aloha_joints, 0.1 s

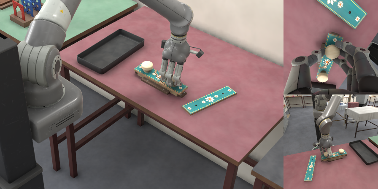R joints -30 62 -52 93 41 65 103, 648 -53 868, 0 0 -100, -96 -29 0, 41, tips 0 -28 174, 30 21 176, 0 36 179, -30 20 176. Torso joints 809. Base. Camera -556 -960 1988, 58 52 -63, 69 -73 3
[-0.524, 1.087, -0.903, 1.628, 0.709, 1.126, 1.792, 0.27, 0.000, -0.028, 0.174, 0.030, 0.021, 0.176, 0.000, 0.036, 0.179, -0.030, 0.020, 0.176, 0.809, 0.000, 0.000, 0.000]

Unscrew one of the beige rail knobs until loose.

[-0.456, 1.021, -0.788, 1.629, 0.614, 1.040, 1.384, 0.18, 0.000, -0.024, 0.174, 0.030, 0.024, 0.177, 0.000, 0.023, 0.177, -0.030, 0.023, 0.177, 0.809, 0.000, 0.000, 0.000]
